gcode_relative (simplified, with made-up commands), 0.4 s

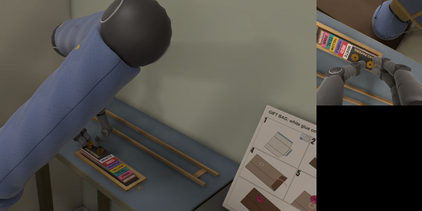R 481 0 57, 0 -1 -100, -61 79 -1, 18, tips 0 -21 176, 15 19 178, -15 19 178. Base. Camera 90 -1007 775, 46 74 -48, 86 -51 4

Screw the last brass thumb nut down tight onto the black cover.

G91 G1 X2.1 Y1.4 Z-0.3 A0.2 B0.2 C41.6 S17.6
